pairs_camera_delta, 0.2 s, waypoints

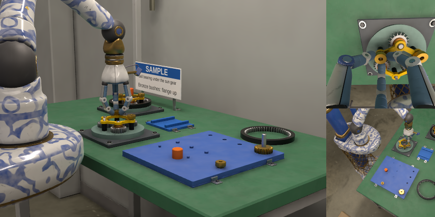R -151 4 1480, 1 97 22, 12 22 -97, 22, tips 0 -20 147, 15 13 147, -14 11 147. Base. Camera 1223, 0 -98 -22

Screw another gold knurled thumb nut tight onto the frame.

position x=+1 y=-10 z=-3 rotation rx=+0.0 ry=+0.3 rz=+0.0 grip=+2 thumb thumb_x=+0 thumb_y=+0 thumb_z=-1 index index_x=+4 index_y=-3 index_z=-1 middle middle_x=-1 middle_y=+0 middle_z=+0 | base forward=+0 left=+0 turn_left=+0.0
